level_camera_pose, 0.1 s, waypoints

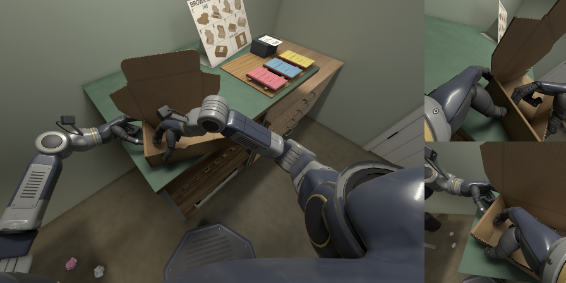R -166 430 278, -49 78 -39, -50 11 86, 67, tips 15 5 124, 23 87 125, 6 88 125, -10 40 66, -21 39 59. L -234 432 350, 91 40 -2, -2 0 -100, 74, tips 14 -2 124, 24 -90 125, 6 -91 125, -10 -40 66, -21 -39 60. Base. Head -14 54. Camera 1297, 0 81 58, 100 0 0
R459607319451578461450511586067t500500500i500500500m500500500r500500500l500500500 L442608338591540498498500400074t500500500i500500500m500500500r500500500l500500500 B500500500 E500500

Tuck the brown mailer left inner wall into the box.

R459610317458577452442518580065t501503501i501501500m500501499l501500499 L442608337591540498497500400073t502498500i500502500 B500500501 E501500
